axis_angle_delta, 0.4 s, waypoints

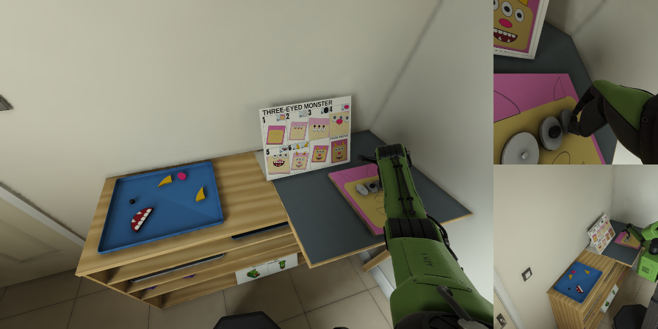R 546 -617 42, -22 -19 -96, 65 -76 0, 9, tips 14 30 125, 15 64 126, 6 44 68, -10 42 60. Base. Head -7 46. Camera 130 -10 638, 69 -8 -72, -12 -99 0

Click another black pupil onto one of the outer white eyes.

position: -0.1 0.0 1.2; rotation: -0.98 0.18 -0.02 0.5; gripper: 1.5; thumb: 0.1 -0.4 -0.1; index: 0.0 0.3 -0.1; middle: 0.0 0.0 0.3; ring: 0.0 -0.2 0.5
base: 0.0 0.0 0.0
